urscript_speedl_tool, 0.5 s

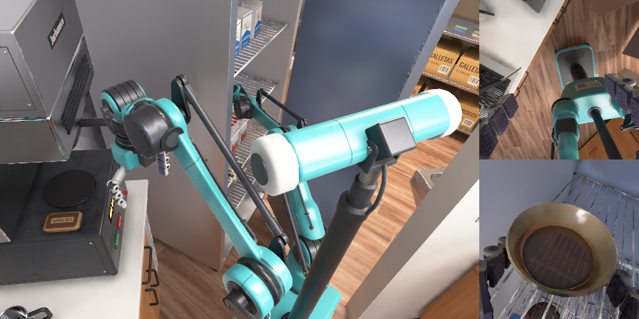R -175 955 1235, -85 50 15, 17 0 98, 96. L -191 642 517, 0 100 0, 61 0 80, 116. Camera 2136, 4 71 70, 100 -6 0

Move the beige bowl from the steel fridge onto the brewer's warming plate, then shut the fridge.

speedl(in_tool([-0.035, -0.025, -0.072, 0.02, 0.00, -0.01]), a=5) # right
rq_move(73) # right
speedl(in_tool([0.000, 0.000, 0.000, 0.00, 0.00, 0.00]), a=5) # left
rq_move(0) # left
